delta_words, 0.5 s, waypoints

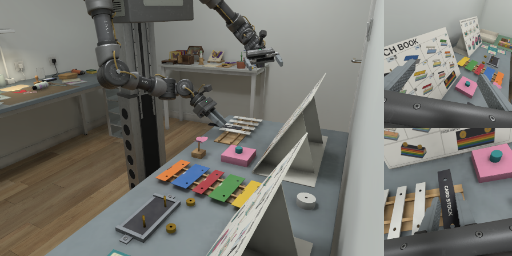R 111 412 1094, 70 62 -35, -44 0 -90, 27. L 284 191 1140, 1 24 -97, -99 11 1, 110. Base. Camera 487, -1 37 93, 100 3 0

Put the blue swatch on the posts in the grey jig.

R left 103 up 138 near 44 ccw 21 close 5 L left 1 tipaway 0
